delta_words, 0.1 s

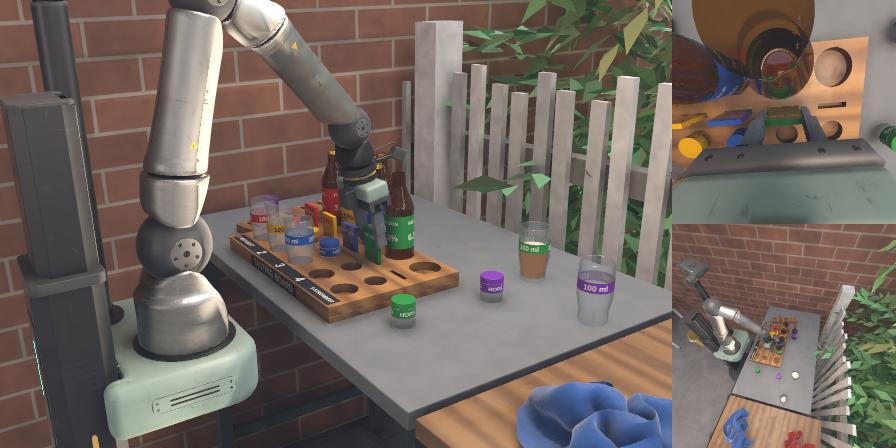R 56 442 1245, 18 98 10, 51 0 -86, 47. Base. Camera 522, -1 32 95, 100 3 0

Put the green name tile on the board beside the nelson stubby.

R down 5 close 7
